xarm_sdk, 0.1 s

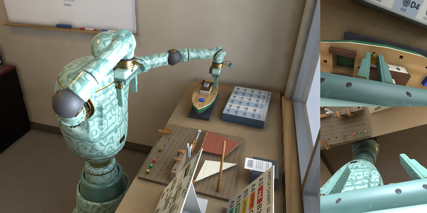R 303 -199 1278, 0 0 -100, 0 -100 0, 110. L 518 637 974, 0 -1 -100, 1 -100 1, 15. Base. Camera 745 -1089 1800, -29 82 -50, 94 33 -1
right.set_servo_cartesian([303.2, -199.1, 1278.5, 179.9, 0.0, 0.0])
right.set_gripper_position(850)
left.set_servo_cartesian([517.7, 636.5, 973.9, 179.7, 0.1, 0.5])
left.set_gripper_position(114)
base.move(0.0, 0.0, 0.0)

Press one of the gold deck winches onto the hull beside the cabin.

right.set_servo_cartesian([303.2, -199.3, 1278.4, 179.9, 0.0, 0.0])
left.set_servo_cartesian([517.4, 636.1, 972.1, 179.6, 0.1, 0.5])
left.set_gripper_position(0)
base.move(0.0, 0.2, 0.0)
